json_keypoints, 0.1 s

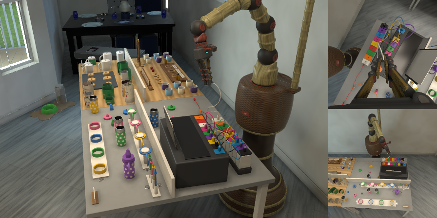R 663 71 434, -2 31 -95, 100 8 0, 11. Base. Camera 1840 1162 1102, -55 -69 -47, -78 63 -1
{"arm": {"points": [666.2, 34.0, 548.4, 647.6, 69.6, 434.3, 678.8, 72.1, 434.3]}, "base": [0.0, 0.0, 0.000]}

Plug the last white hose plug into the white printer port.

{"arm": {"points": [651.8, 9.3, 522.4, 642.1, 75.6, 422.4, 662.5, 75.3, 422.3]}, "base": [0.1, 0.1, 0.000]}
